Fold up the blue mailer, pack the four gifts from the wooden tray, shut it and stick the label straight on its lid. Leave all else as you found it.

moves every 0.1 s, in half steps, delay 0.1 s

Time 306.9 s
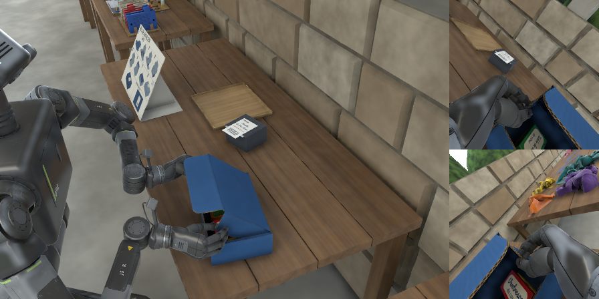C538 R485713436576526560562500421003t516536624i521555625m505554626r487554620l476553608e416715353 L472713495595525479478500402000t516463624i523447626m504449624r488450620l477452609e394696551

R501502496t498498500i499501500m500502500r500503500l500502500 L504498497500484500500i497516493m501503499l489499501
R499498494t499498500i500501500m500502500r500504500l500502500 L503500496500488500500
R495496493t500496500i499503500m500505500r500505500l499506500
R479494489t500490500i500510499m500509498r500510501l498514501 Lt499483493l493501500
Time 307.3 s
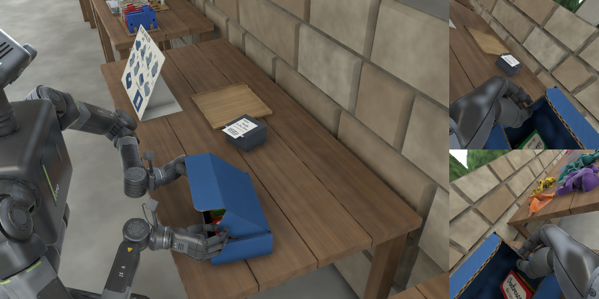C538 R485713435575526561563500422009t514534624i519559626m505557627r487557620l476555608e416715352 L472713496596526489489500401000t518462624i527448626m505449624r488450620l473450610e395701546

R462494485t501485500i501517498m499517498r500514501l497519501
R457494474498498500500t501482500i502520498m499519498r500518501l498518501 Lt498482493l500502499
R465494459498498502500t501482500i501518500m499520500r500513501l499516500e482482453
R496494437494494503500t500483500i501515501m499516500r500518500l499515500e495458429 Li493516492m500502499l501502499
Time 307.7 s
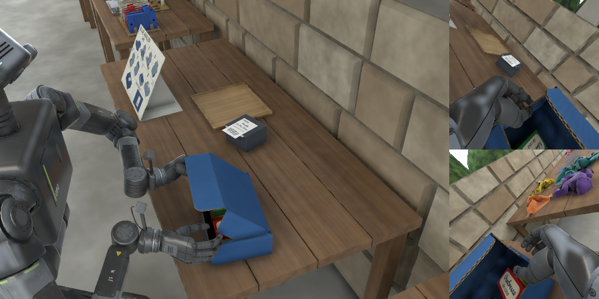C538 R477712431575527561563500423045t515517624i520578624m505577625r487575621l474576609e412715348 L472713496596526489489500401000t519463624i527449626m505449624r488450620l473450609e395701546

R534496422489490505500t500490500e508434410
R570486428478480513500e532408407
R592470447463468521500l500503499e557388421 Li503514494l502501499
R601454471452458526500e574382445 Ll499500500
